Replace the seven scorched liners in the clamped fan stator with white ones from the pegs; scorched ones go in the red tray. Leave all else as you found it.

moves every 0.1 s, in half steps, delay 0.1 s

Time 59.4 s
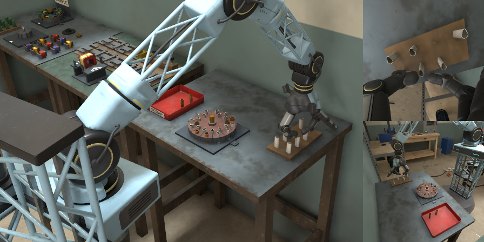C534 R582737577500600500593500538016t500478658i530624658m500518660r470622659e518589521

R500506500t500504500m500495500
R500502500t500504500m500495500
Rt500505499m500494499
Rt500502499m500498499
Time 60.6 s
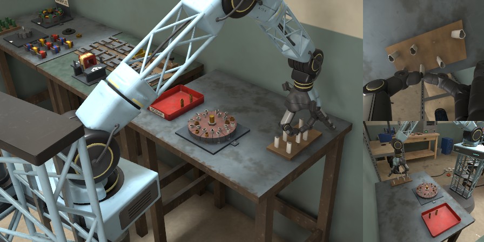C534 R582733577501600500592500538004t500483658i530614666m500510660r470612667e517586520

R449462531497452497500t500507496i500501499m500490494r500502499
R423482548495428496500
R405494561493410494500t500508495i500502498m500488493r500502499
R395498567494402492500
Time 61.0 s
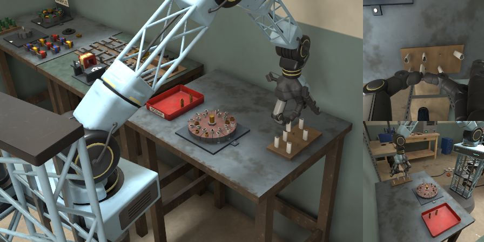C534 R571725583503600499574499567004t500483658i530609670m500510660r470611668e511579520

R391500566496398493500t500509495i500502499m500487492r500499501e471482514
R391500566498398491500e476484510
R391500564500398492500i500502498m500486492r500497502
R390500568502398492500
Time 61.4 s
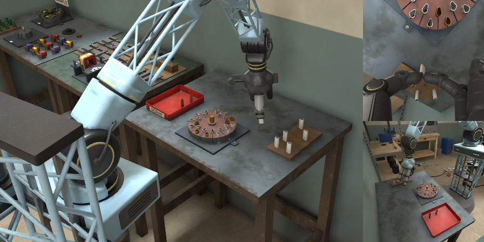C534 R549725598510600500507499600003t500483659i530607671m500510660r470611669e504575523

R390500568502398492500
R395500565504398493500
R401500560506404495500
R409500552507414498500
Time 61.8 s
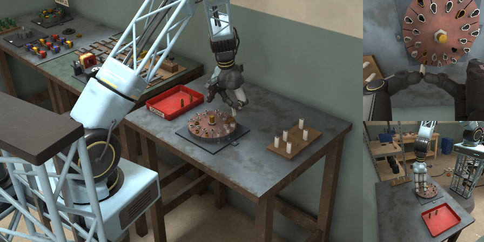C534 R525725613512599511435500576003t500483659i530603673m500510660r470606671e501574526

R434504541507434498500e525520495
R457510527504458499500
R480520513502480501500
R494526505
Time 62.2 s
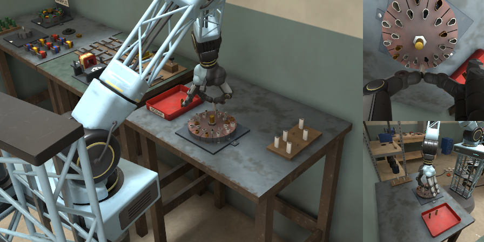C534 R510726622506598519406499535003t500483659i530603674m500510660r470606671e504577526

R500524500501500502500
R501516498
R501506498500500500500
hold
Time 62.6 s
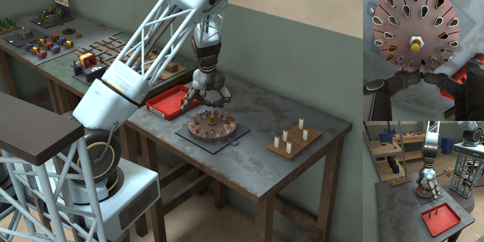C534 R509731623505598520405498532003t500483659i530602674m500510660r470606671e506580528

hold
hold
R504502499499498502500
R505502497499498504500
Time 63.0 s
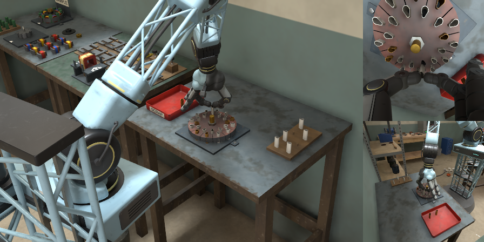C534 R509731623505598519405499532003t500483659i530602674m500510660r470606671e505580528

R505504497
R502504499
R499504498
R500502494
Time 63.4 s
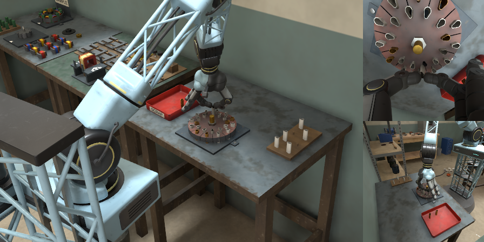C534 R510731622503598519405497531003t500483659i530602674m500510660r470606671e508582527

R498502493
R497504495496500501500
R500504500491500502500
R503504505487500500500
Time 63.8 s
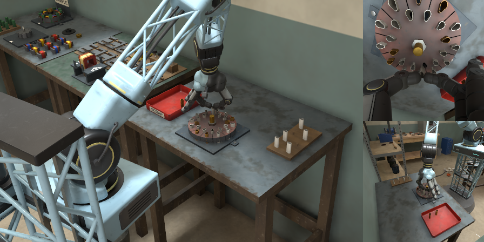C534 R509731621503598518405497531003t500483659i530602674m500510660r470606671e508581527

R502504507485500500500
R498504506485500500500
R500506506485500502500
R503506505485500502500
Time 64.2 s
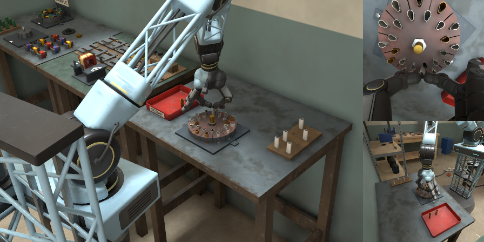C534 R509732622503600509405500531003t500483659i530602674m500510660r470606671e508585530

R501510504487500500500
R498512506490500499500
hold
hold
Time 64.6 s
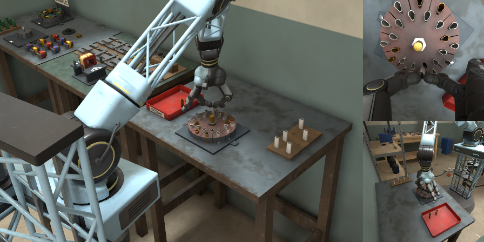C534 R510732623502600500405502531004t500483658i530602674m500510660r470606671e508589534

hold
R501504498
R501498498
R501494498
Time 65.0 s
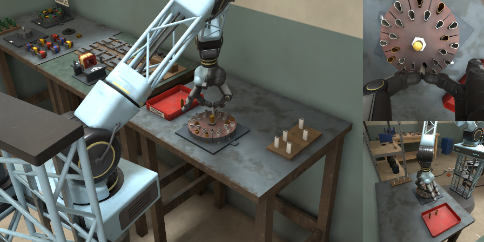C534 R510732624503600499405503531004t500483658i530602674m500510660r470606671e508589535

R500492500
R498494499506500500500
R497498497513500500500
R494498492519500499500
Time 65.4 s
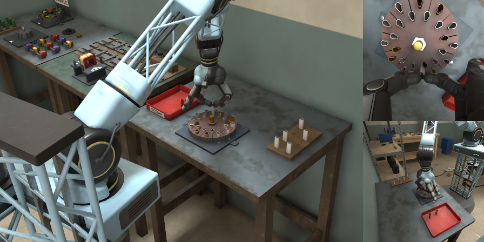C534 R509731624503600501405502531004t500483658i530602674m500510660r470606671e507588534

R495500490523500500500
R494500492521500500500
R495500494516500501500
hold
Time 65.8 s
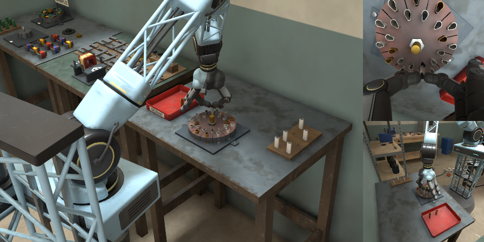C534 R508731622503599515405498531004t500483658i530602674m500510660r470606671e507582528

hold
hold
hold
R499500498498498501500
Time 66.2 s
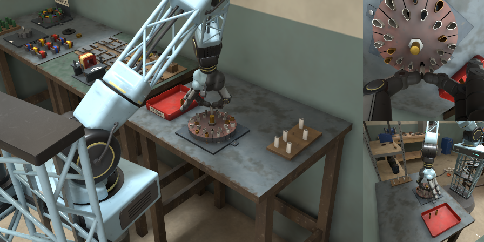C534 R508731622503598519405497531004t500483658i530602674m500510660r470606671e507581527

R499500498495498503500
R500500500495500503500
R500500500495500503500
hold
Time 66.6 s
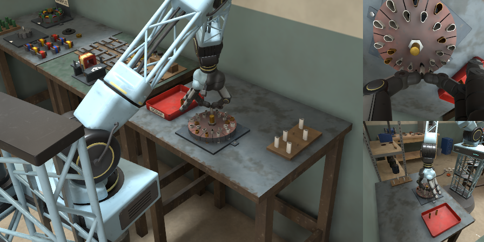C534 R508731622501599516405496530004t500483658i530602674m500510660r470606671e508582527

hold
hold
R500502500498500499500
R502504501
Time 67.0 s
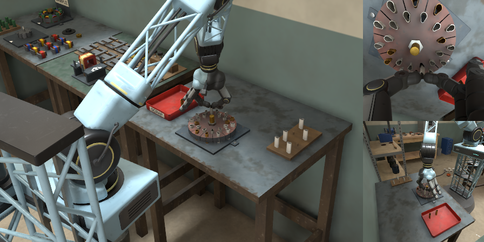C534 R508731622500599515405496530004t500483658i530602674m500510660r470606671e509583527

R502504501
R500504500
R499504496
R500502494
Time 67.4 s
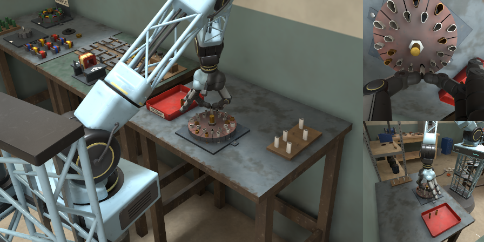C534 R508732622501599514405496530004t500483658i530602674m500510660r470606671e509584528

R500500494498500499500
R497500497496500501500
R499500502491500502500
R505500504487500500500
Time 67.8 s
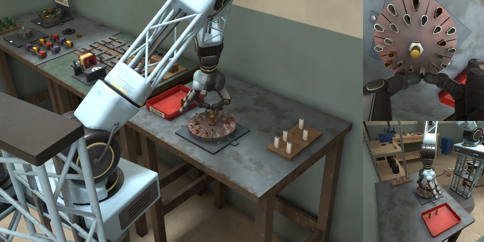C534 R508732621500599512405497530004t500483658i530602674m500510661r470606671e509584528

R503500505485500500500
R496502505485500500500
R498502506485500500500
R502502507485500500500
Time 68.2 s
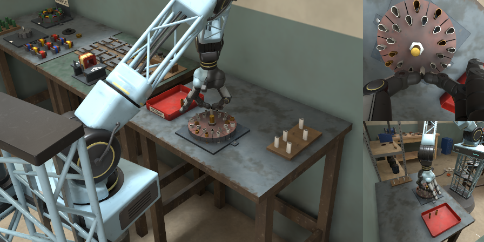C534 R508732622500600502405500531003t500483658i530602674m500510661r470606671e509587532

R502506507487500500500
R498506506490500499500
R498506501494500500500
hold
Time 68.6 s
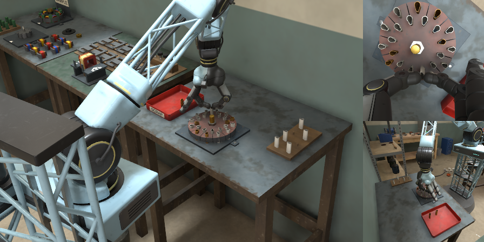C534 R508733623500600493405502530004t500483658i530602674m500510661r470606671e508591536

hold
hold
R500502500t500507497i500504497m500489494r500501499
R502500501t500502499i500502499m500496498r500501500
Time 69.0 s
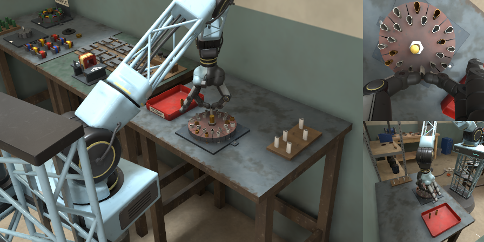C534 R508733623500600492405502530004t500483658i530602674m500510661r470606672e508592537

R502494499t500499500i500501500m500501500r500501500
R501486498502498501500e505494489
R498484499506488500500t500498500e509490484
R498490499509478498500t500497500i500509494m500505500r500506496
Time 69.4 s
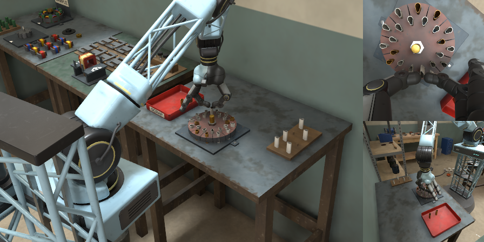C534 R508731623500600493404502529005t500483658i530602674m500511661r470606671e508591536

R498496499508476500500t500496500i500513491m500506500r500507495
R500498500508480500500t500498500i500516489r500514490
R502500499506488500500t500500499r500509493
R500500500i500509492
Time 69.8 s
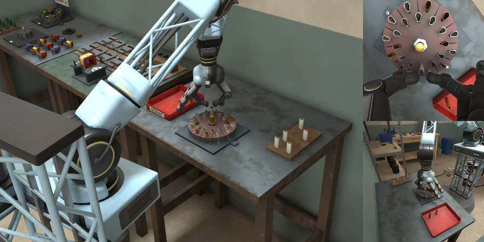C534 R508730623501600500401501513013t500480658i530617664m500516661r470614666e510589532

Ri500505496r500505496
Ri500505496m500500499r500505496
Rt500502500i500506495m500497499r500509492
Rt500505501m500494500
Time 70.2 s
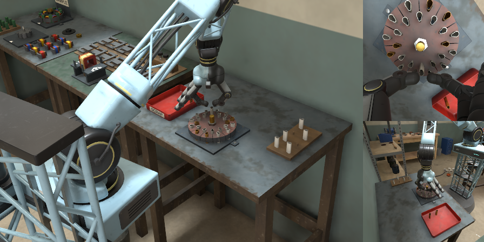C534 R508730623501600500401501512013t500480657i530622660m500517660r470619662e510589532

R500502500499500502500m500495500
R500504500t500504500m500495500
R502506499t500504500m500495500
R501510498t500504500m500495500
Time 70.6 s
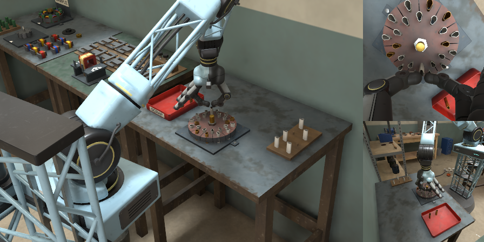C534 R508731623500600500401500512002t500485658i530624658m500511660r470621660e511590532

R499514498t500504500
R498520499t500505500r500503497
R499526498t500501499m500497498
R499532498t500502499i500497502m500493497r500499500
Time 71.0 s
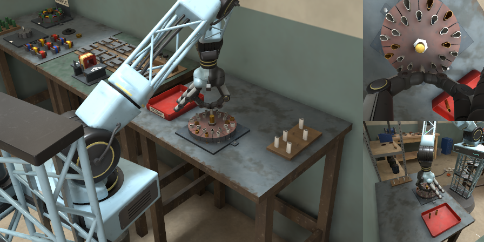C534 R508733623500600500401500512000t500489658i530624658m500508660r470621660e511591533

R499534498t500502498i500493506m500491496r500495504
R499538498i500490508r500493505
R499540498i500492506r500494504
R499542498i500494504r500497502
